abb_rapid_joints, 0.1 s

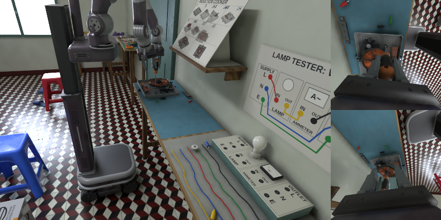R joints 31 12 29 136 96 26 152, 311 -227 269, 30 33 -90, -95 18 -25, 48. L joints -34 33 32 86 0 30 117, 398 -39 214, -1 0 -100, -99 13 1, 33. Torso joints 885. Base. Camera 40 -1300 603, 29 82 -49, 95 -31 5
T_ROB_R: MoveAbsJ [30.8,12.1,29.5,135.6,96.2,25.8,151.7], vmax, fine, tool0;
T_ROB_R: g_MoveTo 48.3;
T_ROB_L: MoveAbsJ [-34.0,32.8,32.4,85.5,0.0,29.7,116.7], vmax, fine, tool0;
T_ROB_L: g_MoveTo 32.5;
Set_torso [884.7];
Set_base [0.0,0.0,0.0];

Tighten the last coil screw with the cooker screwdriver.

T_ROB_R: MoveAbsJ [30.8,12.2,29.5,135.5,96.1,25.8,151.7], vmax, fine, tool0;
T_ROB_L: MoveAbsJ [-33.9,33.5,32.9,85.3,0.0,28.2,112.0], vmax, fine, tool0;
T_ROB_L: g_MoveTo 22.9;
Set_base [0.0,-0.1,0.0];
